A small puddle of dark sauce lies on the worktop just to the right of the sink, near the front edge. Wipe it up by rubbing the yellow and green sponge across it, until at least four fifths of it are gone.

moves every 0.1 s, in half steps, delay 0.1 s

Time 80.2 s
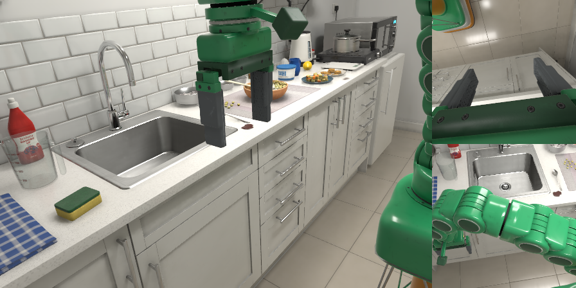C524 R505543355499600500434499425094e566470383

hold
R490506507497504500500
R475516521493512500500
R455526534488518496500
R439534547484524498500
R431538554481528499500
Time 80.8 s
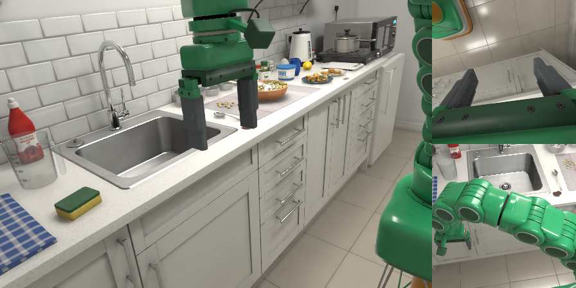C524 R498547360501600493426496432094e561472388

R430538556481530499500
R427538556481530499500
R427540556481530499500
R427540556481530499500
R429538555481530499500
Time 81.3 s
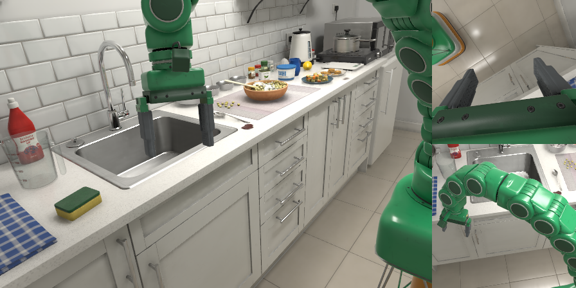C524 R480557374500597477412489454094e545480406

R429540555481530499500
R427542556481530499500
R427540556481530499500
R426538558480530500500
R425540557481532499500
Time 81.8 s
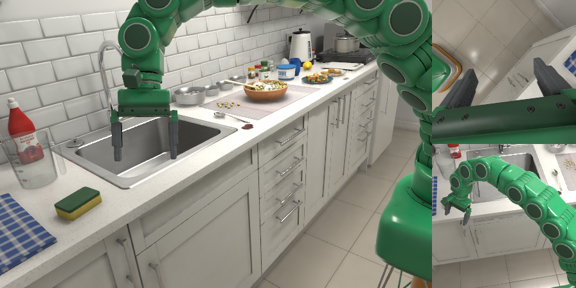C524 R460568389494592461402487483094e530493423

R427538556481532499500
R429540555481530499500
R425540557481530499500
R425538557481530499500e461578536
R425540557481530499500e462586532
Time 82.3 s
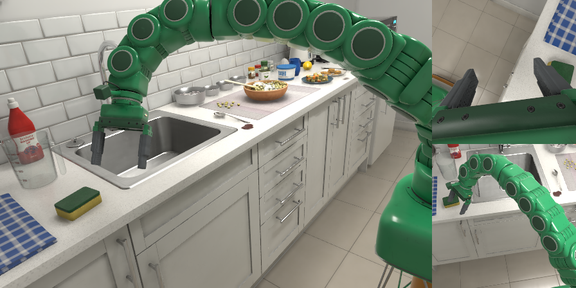C524 R438580406483583447402490516094e517510437

R426538555483530500500e463586530
R430538553483530500500e464576536
R435534549483528500500e469566539
R442530547484524501500e473566537
R449526537487520501500e477562528
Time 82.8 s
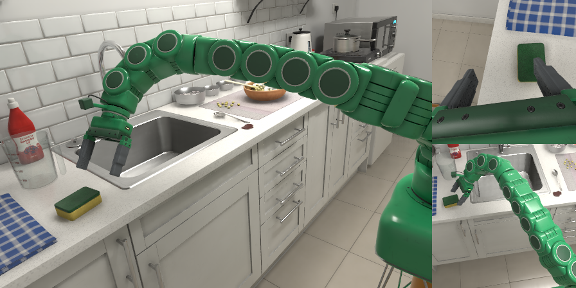C524 R419589421470575440409497542094e506533446

R461518526490516500500e482548522
R476512517493510500500e491532513
R489502509496506502500
hold
hold
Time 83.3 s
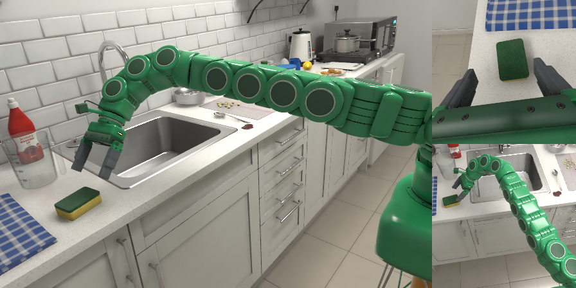C524 R412593426464571439414500551094e502545452

hold
hold
hold
R500498500
hold
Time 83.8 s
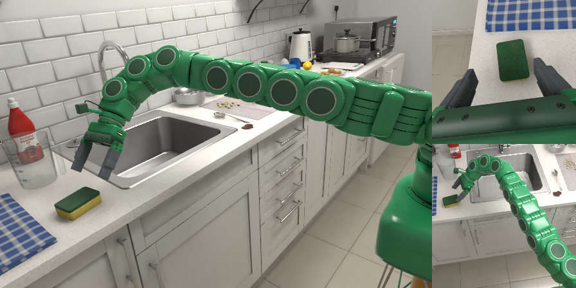C524 R412593426464570439414500551094e502545451

R500498500
hold
hold
R481514486500508500500
R461530472500518500500
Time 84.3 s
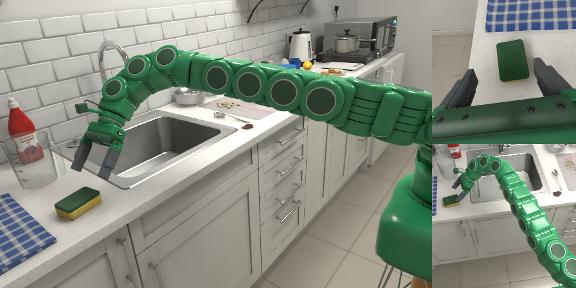C524 R411593426463570439415500552094e502545451

R459550468500518500500
R464560471502516501500
R475558480
R489546487e492530484
R497528498500502500500
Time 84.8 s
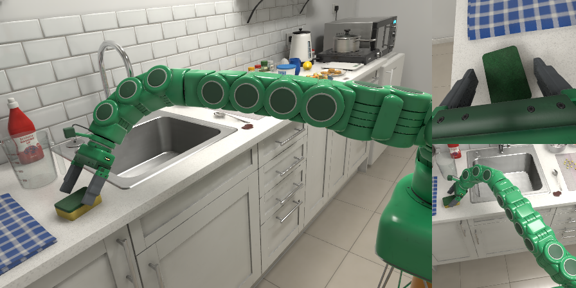C524 R402607419456571444421500562094e498551444

hold
R500502497
hold
R500500500
hold
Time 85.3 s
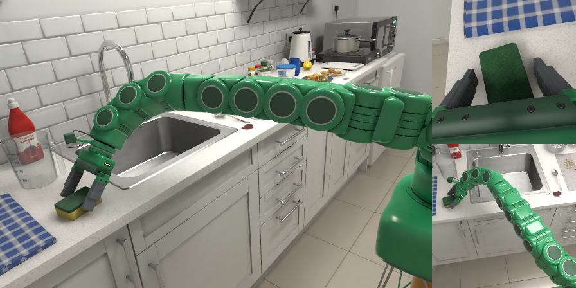C524 R402609418456571445422500562094e498553443

hold
hold
hold
R500500500500500500460
R500500500500500500460
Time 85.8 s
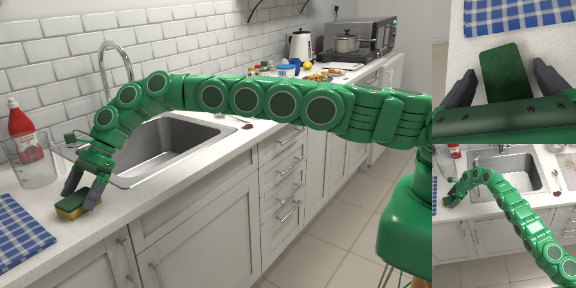C524 R402609418456571445422500562094e498553443

R500500500500500500460
R500500500500500500472
hold
hold
R503490502
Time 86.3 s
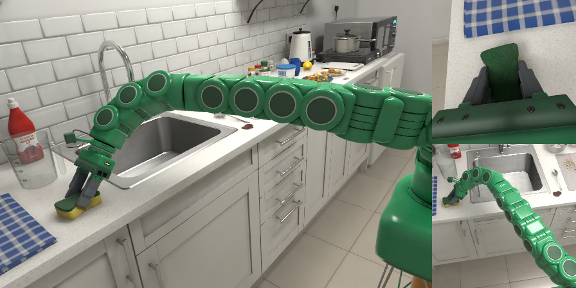C524 R402609418456571445422500562047e498553443

R510468507500500500497
R519450514500502500500
R531446525500504500500
R541446532500506500500
R550470536501508498500e550436519
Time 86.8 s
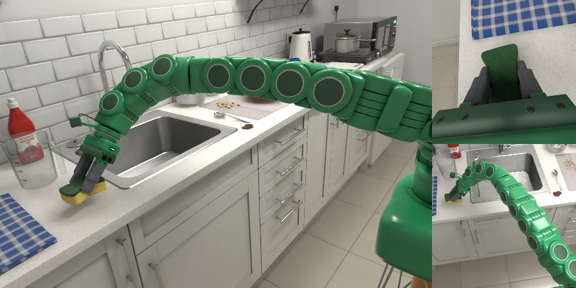C524 R407599422454570446423500564045e502542446

R551484539501512498500e555446523
R551492539501514498500
R559498545501514498500
R564498551501516498500
R569500555500518497500
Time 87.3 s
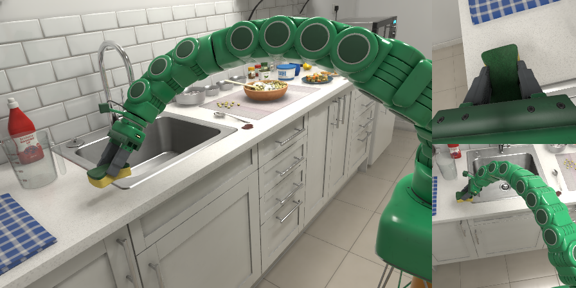C524 R422596434447570452432499573045e518526454

R576498559500520497500
R580496563501520498500
R584500565501520498500
R585500566500522497500
R584502568500522497500
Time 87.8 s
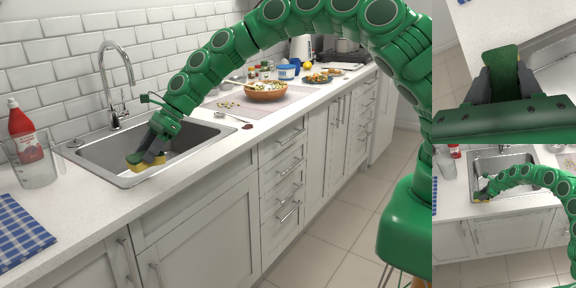C524 R443596450439570463448499585045e539515470

R584500568500522497500
R584502568500522497500
R583500570501522498500
R584502568500522497500
R584502568500522497500
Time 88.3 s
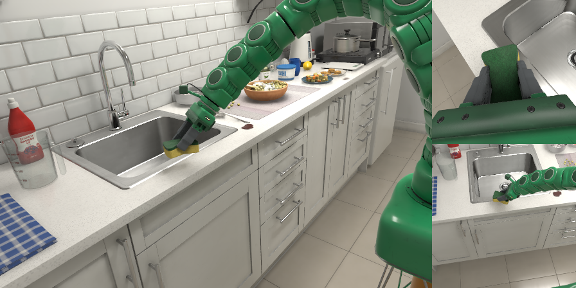C524 R466596469432570477467499595045e563508482

R583500570500522497500
R585504566500522497500
R583502570500522497500
R584504568500522497500
R585506571500522497500
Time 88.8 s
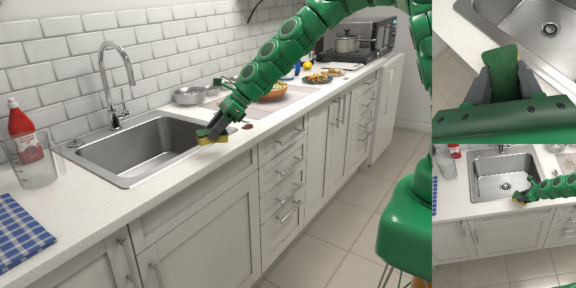C524 R489596486429570491487500599045e585505490

R585510571500522497500
R586514569500522497500
R581514566500520497500
R571514556
R558512546
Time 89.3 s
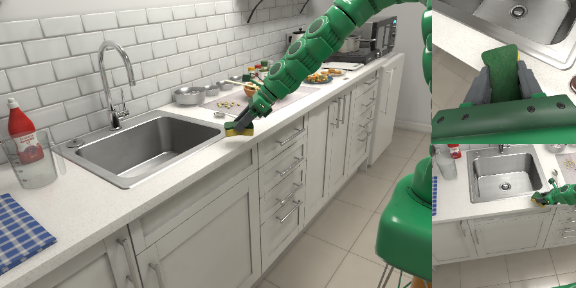C524 R511599504429570504506500600045e606505496

R545508537
R528504525
R513502512
hold
hold
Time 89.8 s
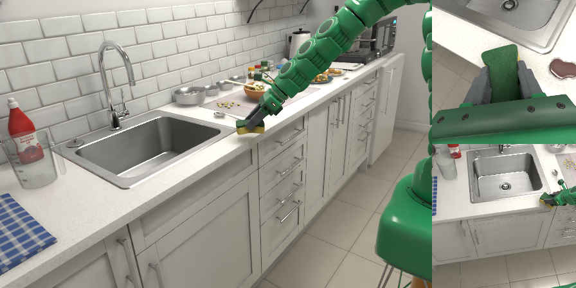C524 R520601510429570504507500600045e615507500

R503502534
R505504568
R507508589e510522544
R510512599
R510516586
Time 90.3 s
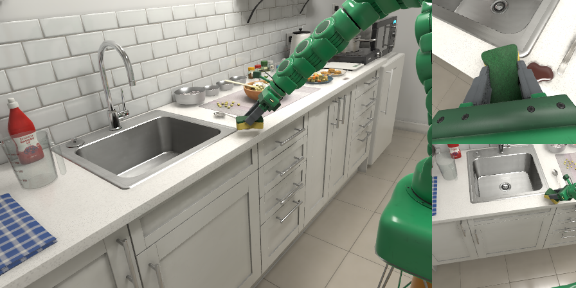C524 R521602526429571504506501600045e616509506

R505516568
R504522540
R503524520
R500522507
R500518503
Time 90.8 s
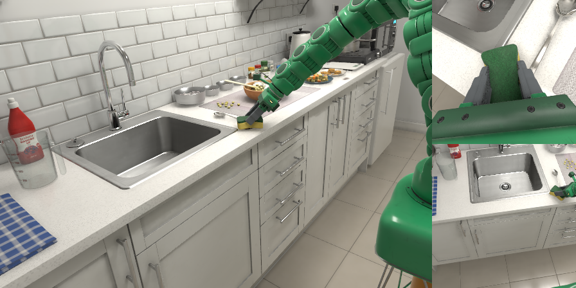C524 R522608538429571504506501600045e617516515

R504514501
R507510500
R519506501
R532504501
R539504501
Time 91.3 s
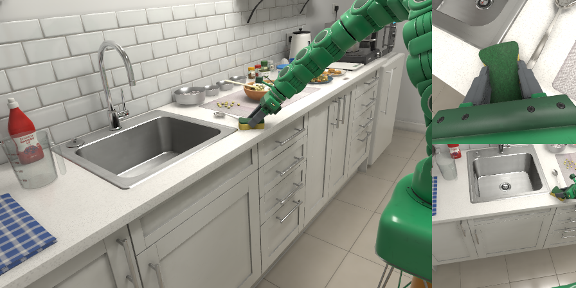C524 R525610539429570505507500600045e619519516

R534504497
R510504493
R484504491
R467504491
R460504494
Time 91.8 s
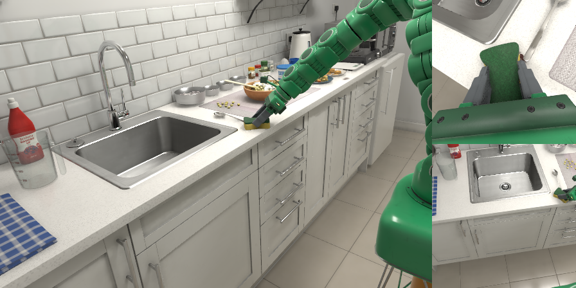C524 R527610538429570505507500600045e623519516

R468504497
R483504500
R507502500
R529502501
R538504498
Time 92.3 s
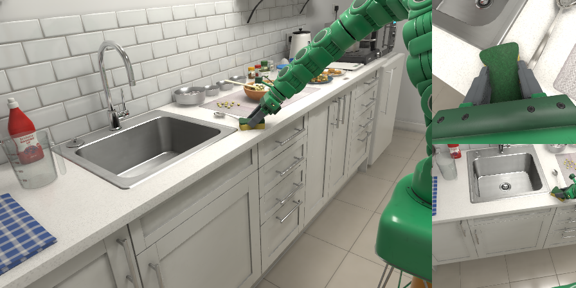C524 R524610538429571505507500600045e618518516

R537502487
R520502462
R496504440
R467504429
R447504427
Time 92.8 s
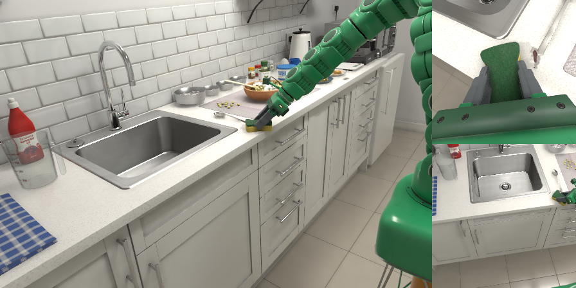C524 R529610530429570506507499600045e625518513

R446504434
R459504451
R477504471500500500500
hold
hold
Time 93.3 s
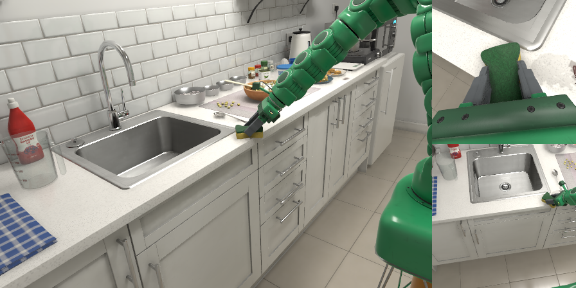C524 R519610518429571506507499600045e614516508

hold
R488478489
R474452479498498499500
R455440463498494499500
R440444450500490500500
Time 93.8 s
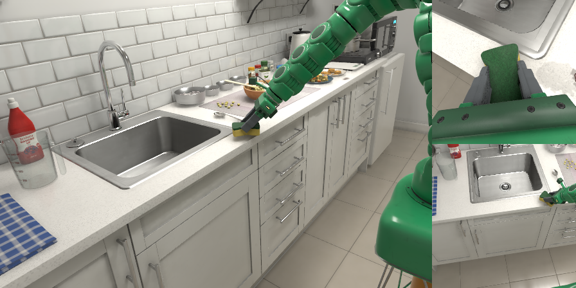C524 R516605516430571505507500600045e611511504

R426464439499484502500
R417486430499478502500
R416498425499476502500e431514490
R415500426500476503500e431518490
R414500428500476503500e426518486
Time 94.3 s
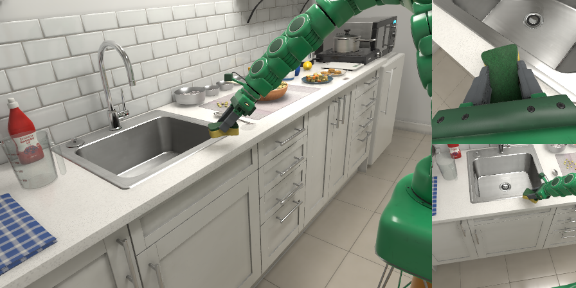C524 R494597497430571492488500599045e593504496

R415502426499476502500e424518482
R417500428499478502500e422518478
R415500429500478503500
R415502426500476503500
R417502428499476502500
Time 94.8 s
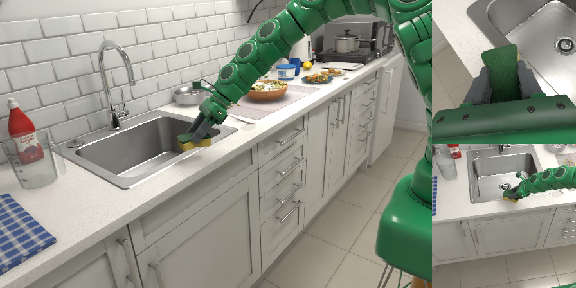C524 R470597477434571477467500594045e571508490

R417502428499478502500
R417502428500478503500
R415502429500476503500
R417502428499476502500
R417502430499478502500
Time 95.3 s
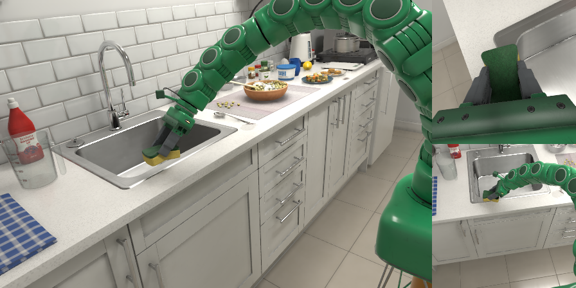C524 R450596459440571463448500586045e547513478

R416500432500478503500
R421504436500480503500
R425502436499480502500
R428504439500480500500
R426500442500482503500e422544451
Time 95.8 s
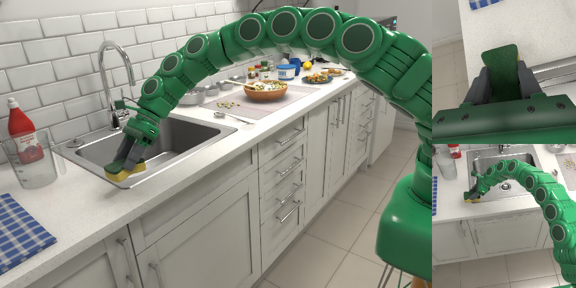C524 R426596439451571450430501571045e524523462

R426506442500484503500e425546463
R426518442500488503500e428554470
R430528443499492502500e436562476
R444542455
R458550470
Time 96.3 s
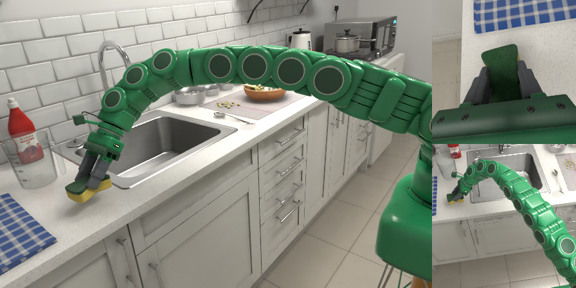C524 R409599423457572445421500562045e503537451

R473544483498502503500
R483532493
R492516497
hold
hold
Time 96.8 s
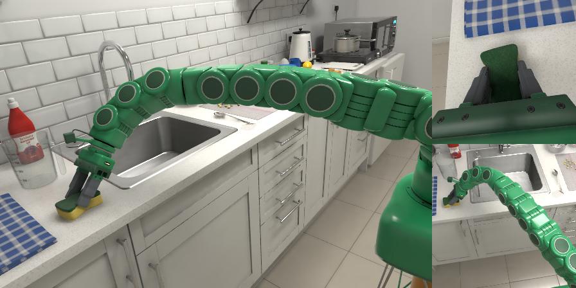C524 R402609418457571445422500562045e497548447

R499502502500500500540
R499502502500500500540
R499502502500500500540
R500500500500500500529
hold
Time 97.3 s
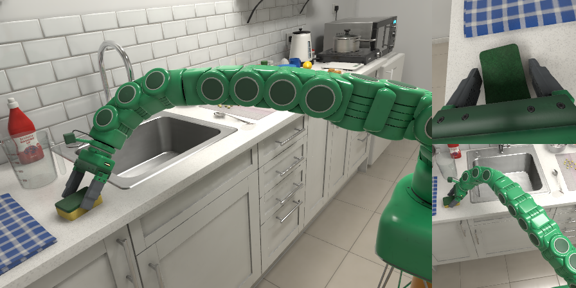C524 R402609418457571444421500562080e497549448

hold
R500498503
R507482510
R518460523
R527438534
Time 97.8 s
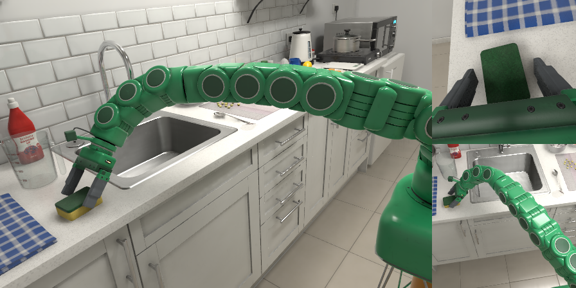C524 R403606420456571444422500562094e498547448

R534426542500500500500
R534426542
R529436535
R516462522
R509484509
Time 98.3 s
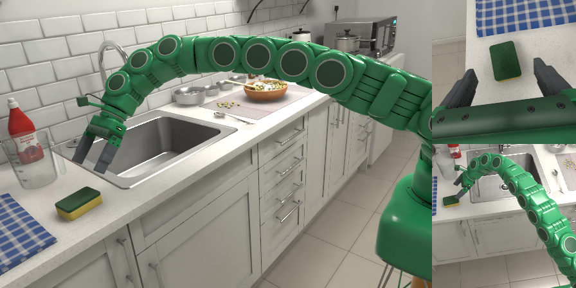C524 R410589429456570445422500562094e506531455

hold
hold
hold
hold
hold
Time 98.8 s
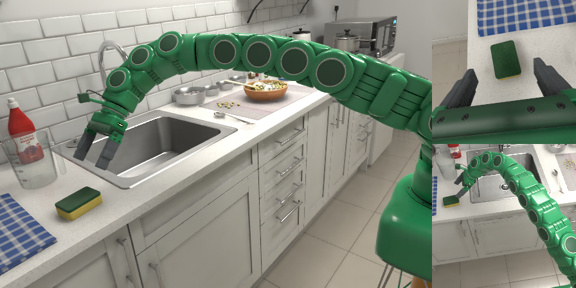C524 R411588430456571445422500562094e507530456

hold
hold
hold
hold
hold
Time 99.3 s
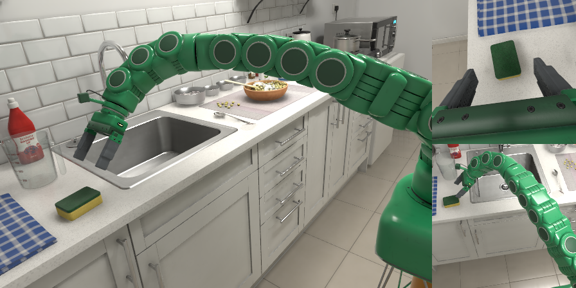C524 R411588430456571445422500562094e507530456

hold
hold
hold
hold
hold
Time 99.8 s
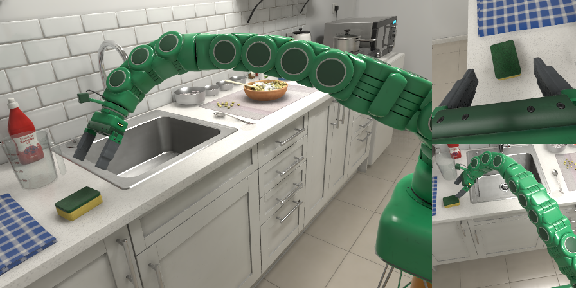C524 R411588430456571445422500562094e507530456

done
